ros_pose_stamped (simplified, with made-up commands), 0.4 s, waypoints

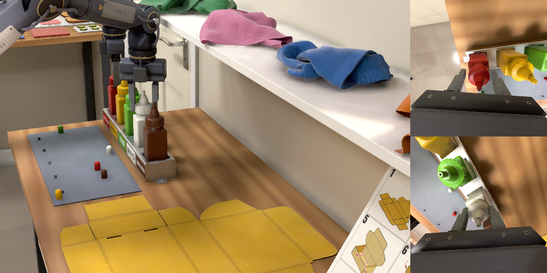R 588 -59 150, -1 1 -100, 90 -44 -1, 44. L 588 206 149, 0 0 -100, -22 -98 0, 56. Base. Camera 160 -1517 678, 35 86 -37, 93 -38 0
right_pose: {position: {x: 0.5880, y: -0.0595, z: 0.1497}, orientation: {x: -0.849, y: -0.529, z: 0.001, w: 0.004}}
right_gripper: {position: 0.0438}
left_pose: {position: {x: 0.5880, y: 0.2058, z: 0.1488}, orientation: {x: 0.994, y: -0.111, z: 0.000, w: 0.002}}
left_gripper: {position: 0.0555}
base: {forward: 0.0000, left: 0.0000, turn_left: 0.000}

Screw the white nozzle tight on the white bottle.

right_pose: {position: {x: 0.5881, y: -0.0590, z: 0.1496}, orientation: {x: -0.997, y: -0.075, z: 0.002, w: -0.001}}
right_gripper: {position: 0.0383}
left_pose: {position: {x: 0.5879, y: 0.2057, z: 0.1483}, orientation: {x: 0.931, y: 0.364, z: -0.002, w: 0.000}}
base: {forward: -0.0006, left: 0.0002, turn_left: 0.000}
